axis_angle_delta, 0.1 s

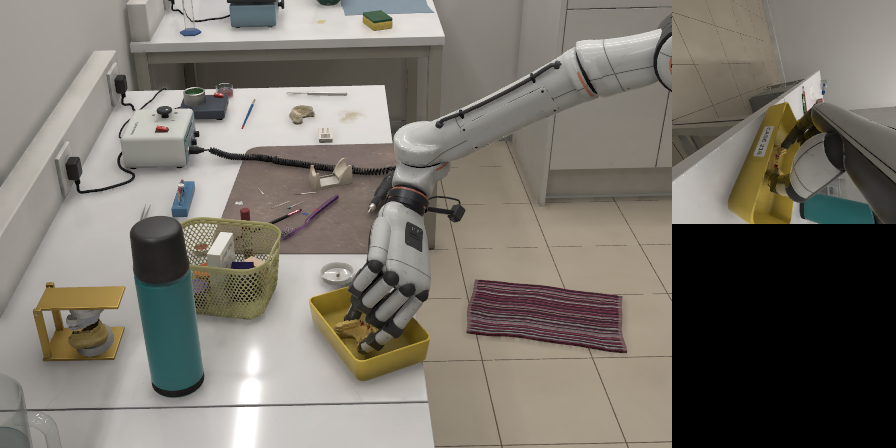R 843 -38 28, 59 15 -80, -25 97 -1, 32, tips 21 29 176, 21 101 178, 9 64 90, -14 60 80, -31 60 72. Camera 867 1043 851, 1 -86 -51, -100 0 -2

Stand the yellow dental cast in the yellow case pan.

position: 0.0 0.0 0.0; gripper: 3.6; thumb: 0.0 -0.3 0.0; index: 0.0 0.3 0.0; middle: 0.0 0.0 0.0; ring: 0.0 0.0 0.0; little: 0.1 0.0 0.0
